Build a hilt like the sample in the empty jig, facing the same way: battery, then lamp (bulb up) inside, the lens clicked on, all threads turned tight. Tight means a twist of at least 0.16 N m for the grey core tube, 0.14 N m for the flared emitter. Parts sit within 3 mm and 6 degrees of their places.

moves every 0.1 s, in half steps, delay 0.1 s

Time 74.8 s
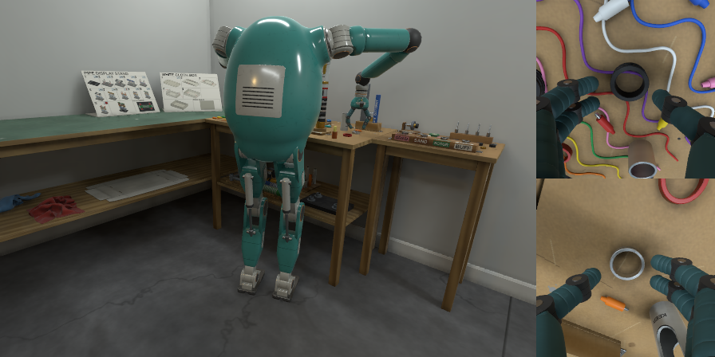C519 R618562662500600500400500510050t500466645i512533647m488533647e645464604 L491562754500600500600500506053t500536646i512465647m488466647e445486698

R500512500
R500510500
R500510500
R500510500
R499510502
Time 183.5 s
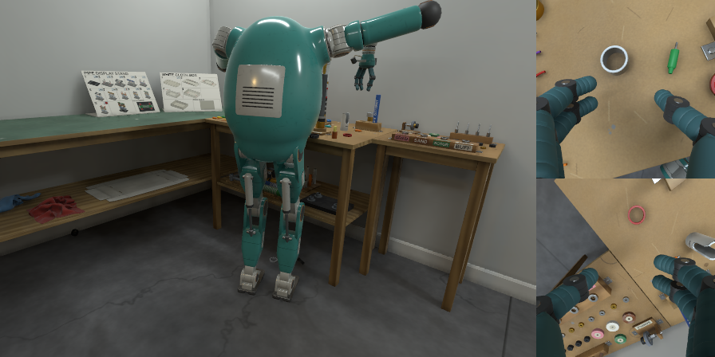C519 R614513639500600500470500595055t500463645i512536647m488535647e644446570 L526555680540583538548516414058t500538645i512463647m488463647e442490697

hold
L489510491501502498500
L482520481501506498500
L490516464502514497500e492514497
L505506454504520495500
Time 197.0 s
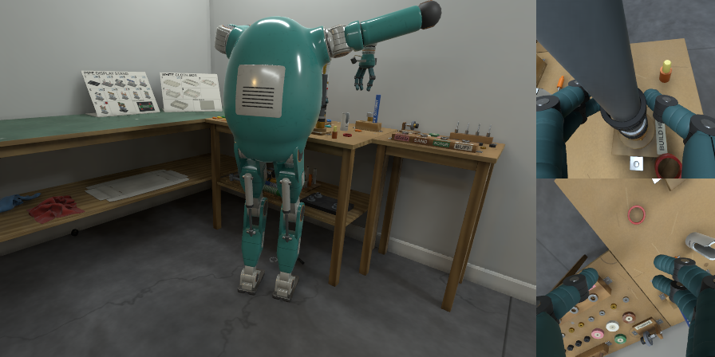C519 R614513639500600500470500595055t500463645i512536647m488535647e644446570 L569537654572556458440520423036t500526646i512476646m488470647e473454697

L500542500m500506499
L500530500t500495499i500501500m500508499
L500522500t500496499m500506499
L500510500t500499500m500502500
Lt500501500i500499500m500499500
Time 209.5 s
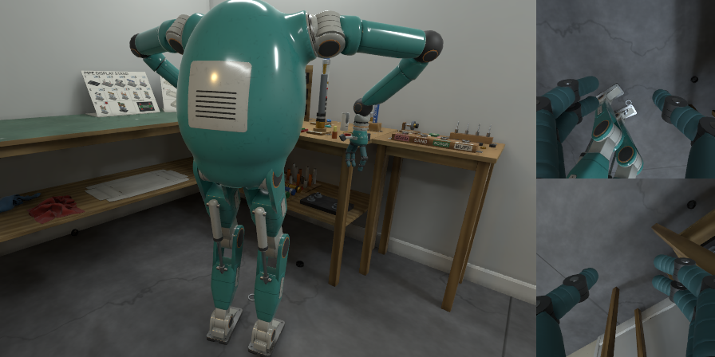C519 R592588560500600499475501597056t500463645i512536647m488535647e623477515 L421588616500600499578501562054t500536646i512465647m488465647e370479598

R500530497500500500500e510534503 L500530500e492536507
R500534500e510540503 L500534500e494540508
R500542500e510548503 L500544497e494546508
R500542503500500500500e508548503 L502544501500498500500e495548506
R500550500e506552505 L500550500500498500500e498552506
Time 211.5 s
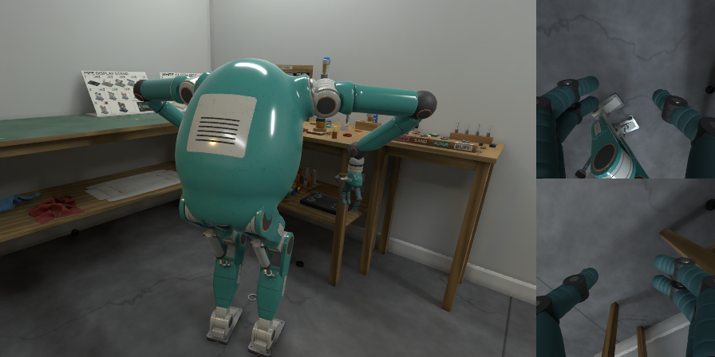C519 R592631559500600498475501597056t500463645i512536647m488535647e628522518 L421631616500600498578501563054t500536646i512465647m488465647e367523603

R500536500e502534501 L498538499e500536503
R500534500e502534501 L500534500e500534503
R500538500e502536501 L500538500e499538502
R500536500e502534501 L500534500e500534503
R500530500e502528501 L500530500e500530503
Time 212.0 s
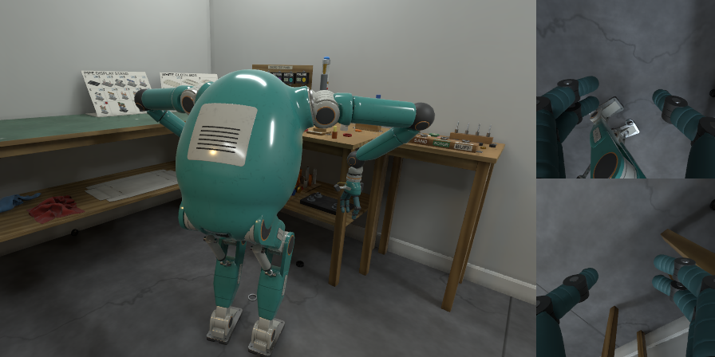C519 R592641559500600499475501597056t500463645i512536647m488535647e629531519 L421641616500600498578501562054t500536646i512465647m488465647e367533604

R500528500e502526501 L502528501e499528504
R500534500e503532502 L500534500e500534503
R500540500e502536504 L500540500e498538503
R500538503e502536504 L499540502e499538504
R499538502e503536502 L500538500e501536506
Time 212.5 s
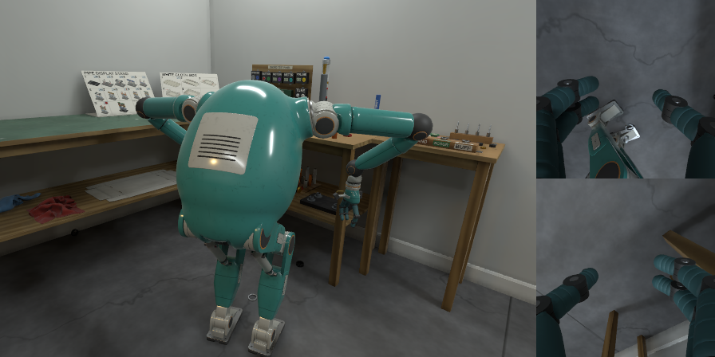C519 R592650559500600499475501597056t500463645i512536647m488535647e629540520 L421650616500600498578501562054t500536646i512465647m488465647e367542605

R500534500e503532502 L500534500e501532506
R500538500e503534502 L500538500e499536504
R500536500e502534504 L500536500e499534504
R500532500e502530504 L500532500e501530506
R500530500e502528504 L499530502502500501500e499530504
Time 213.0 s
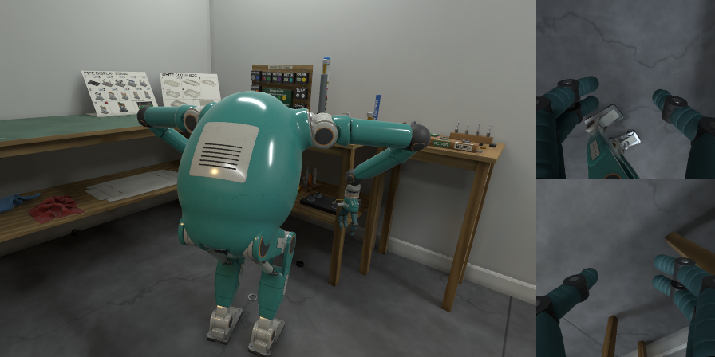C519 R592660560500600499475501597056t500463645i512536647m488535647e630550521 L421660616500600498578501562054t500536646i512465647m488465647e367551606

R500534500e502532504 L500534500e500534507
R500540500e504536505 L500540500e501536508
R500536500e504532505 L500536500e501530508
R500532500e504530505 L500532500e501528506
R500532500503500500500e504528505 L500532500e501528506
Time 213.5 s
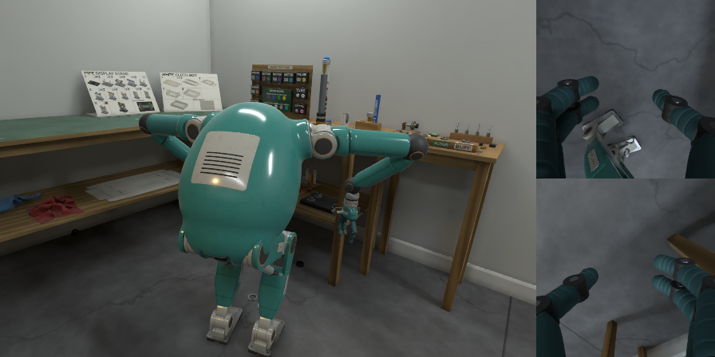C519 R592669560500600498475501597056t500463645i512536647m488535647e631558522 L421669616499600499578501562054t500536646i512465647m488465647e368560608

R500530503e504526505 L499530502e501526506
R500530500500500500500e502526507 L500530503501500498500e501526508
R500534500e504532508 L502536501e501530508
R500538500e504536508 L500538500e503534510
R502538501e503534510 L500536500e502530511
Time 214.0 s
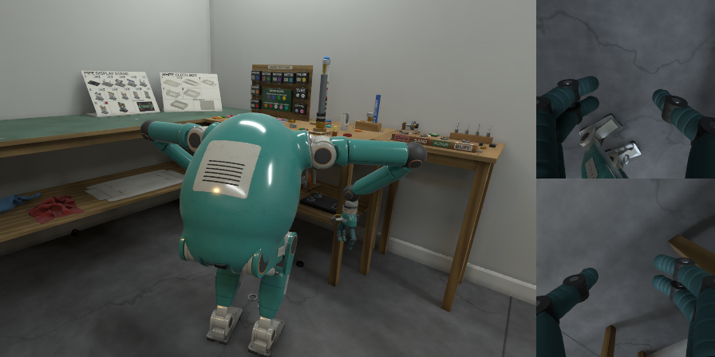C519 R592678560500600499475501597056t500463645i512536647m488535647e632566524 L421678616500600499578500562054t500536646i512465647m488465647e368568610

R502534501e504528511 L500532500e505526514
R500528503e503522512 L500528503e506520515
R500520500e501516508 L500522500e504516511
R500514500e500512503 L500514500e501510506
L500508500e498510499
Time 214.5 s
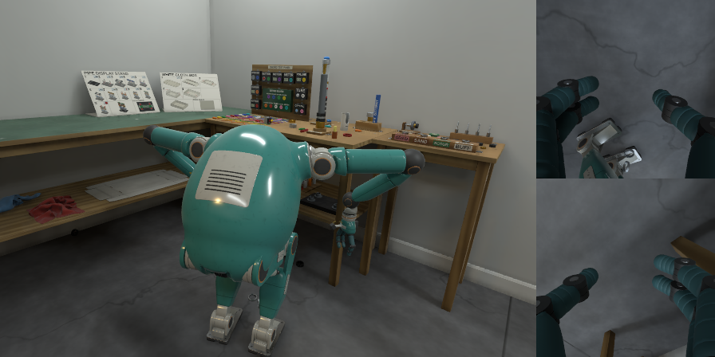C519 R592685560500600499475501597056t500463645i512536647m488535647e632573527 L421685617500600499578500562054t500536646i512465647m488465647e369574613

R499504502503500500500e500504500 Le498508499
Re500502500
R500502500500500500500
hold
hold
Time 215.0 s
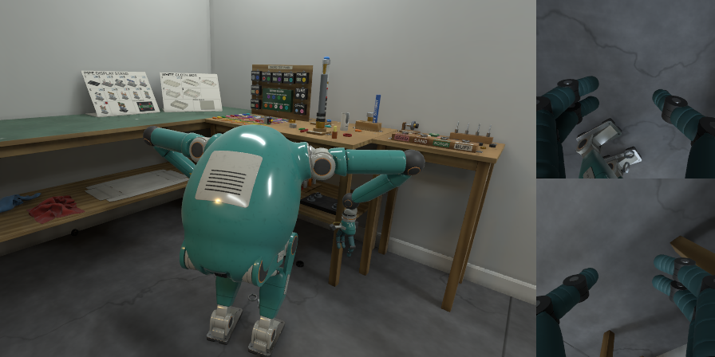C519 R592686560500600500475500597056t500463645i512536647m488535647e633574526 L421686617500600499578501562054t500536646i512465647m488465647e369575613

E672500
hold
hold
Re502502499 Le498502501
Re500502500 Le500500500
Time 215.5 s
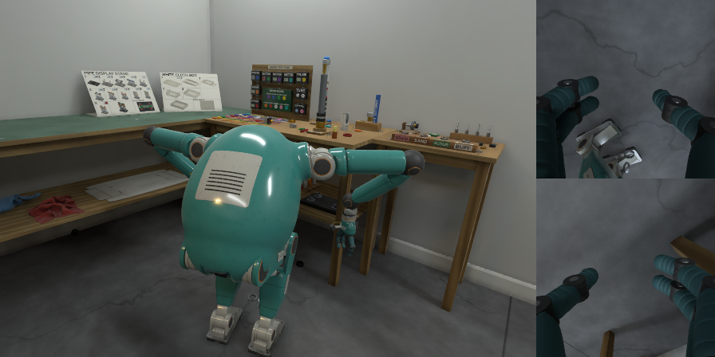C519 R592686560500600500475500597056t500463645i512536647m488535647e633574526 L421686617500600499578500562054t500536646i512465647m488465647e369575613

hold
R500504500e502506499 L500504500e498506501
R500518500e502520499 L500518500e495522497
R499536498e503540495 L497536499500498500500e491544492
R500542500e503546497 L498542501e491550492
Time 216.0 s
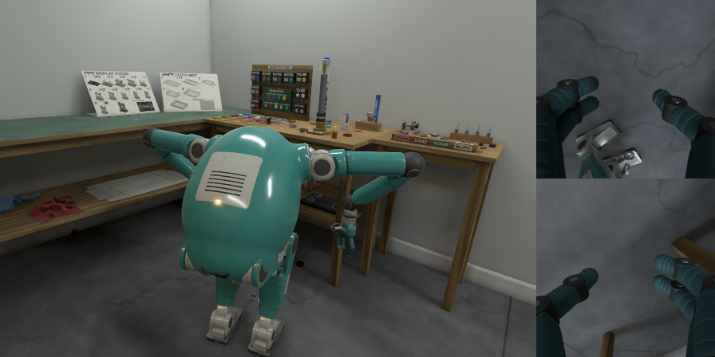C519 R592688560500600500475500597056t500463645i512536647m488535647e633576526 L421688617500600499578501562054t500536646i512465647m488465647e369577612

R500540500e503542501 L498540501e494544496
R501534502e503534503 L501534502e497538499
R501528502e503528501 L501528502e495534497
R500526500e503526501 L500526500e494534494
R499516498e501516502 L499516498e492526488
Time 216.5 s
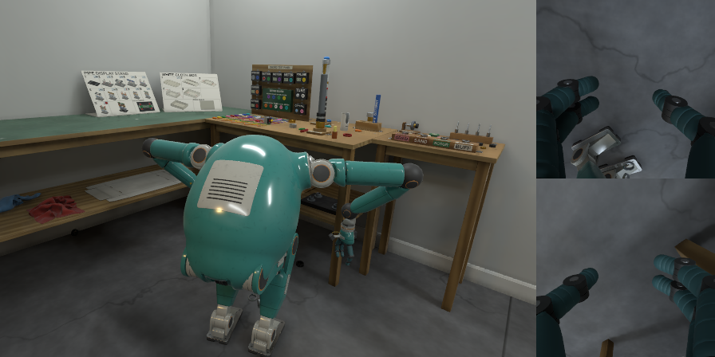C519 R592698560500600500475500597056t500463645i512536647m488535647e633587526 L421698617500600499578501563054t500536646i512465647m488465647e367588611

R500506500e500506500 L498506501e492514488
Re499502496 L498500501
R500500500
hold
hold
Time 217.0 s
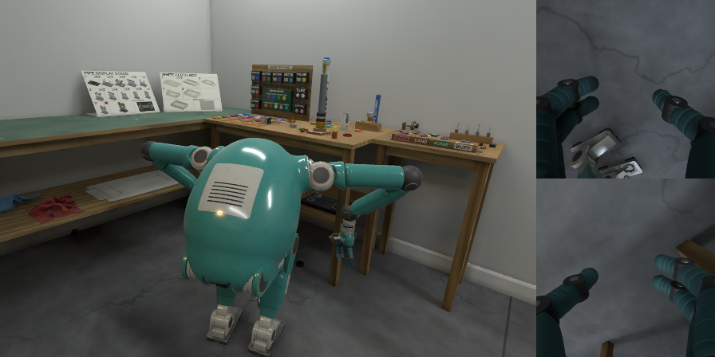C519 R592700560500600500475500597056t500463645i512536647m488535647e633589526 L421700617500600499578500563054t500536646i512465647m488465647e366592609

R484506508 L497500497497504499500
R463514517501498502500 L492500494494508494500
R437522527500494506500 L489500493486514490500
R419528536499488511500 L487502494479518488500
R410530541499482517500 L485502494476522485500
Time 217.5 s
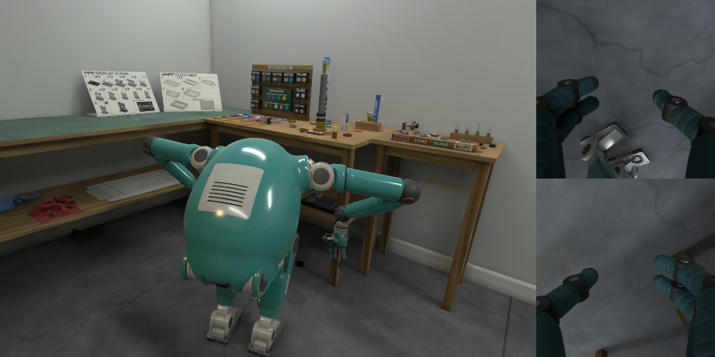C519 R583703564497600500472499596056t500463645i512536647m488535647e633601523 L420700615505600492582501557054t500536646i512465647m488465647e368586612

R408532541499478523500 L485500494475522483500
R411532543498476526500 L486500496474522486500
R411530543498474526500 L488500496473522488500
R411530543496474527500 L489502493473522488500
R411532543494474527500e462572557 L491502492473522488500
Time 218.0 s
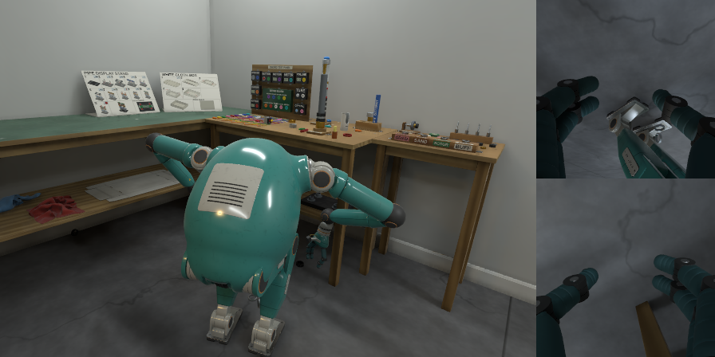C519 R559711575477597496454493588056t500463645i512536647m488535647e625628528 L416700613513594468592501540054t500536646i512465647m488465647e370583615

R419528540494476525500e463560559 L491500492478518491500
R424526538493478523500 L491500492483512493500
R418526527491478524500 L494500494491506497500
R408530516491476524500
R403532505489476525500
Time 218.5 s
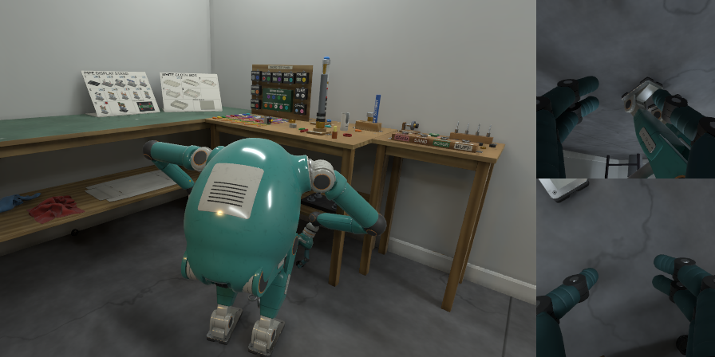C519 R537719584458589482439487578056t500463645i512536647m488535647e614645542 L414700611514587453596500529054t500536646i512465647m488465647e367591611

R401532500487476523500
R399530489484476522500
R399530477482476523500
R408528459482476521500
R417526441482476521500
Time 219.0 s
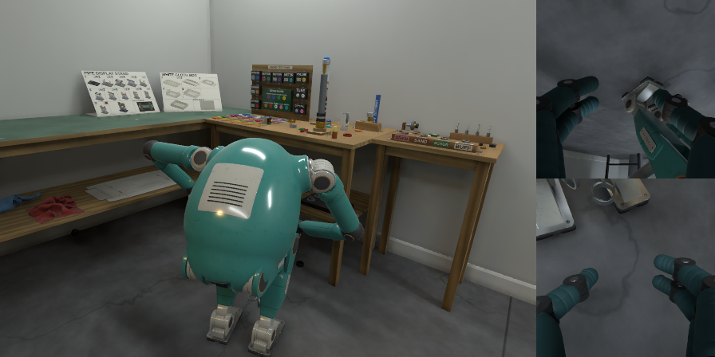C519 R511727580447575461426482565056t500463645i512536647m488535647e596659554 L414700611514587453596500529054t500536646i512465647m488465647e367591611

R429520427481478519500
R440516415480478515500
R450514407483482512500
R456512407488488508500
R469508420493492504500
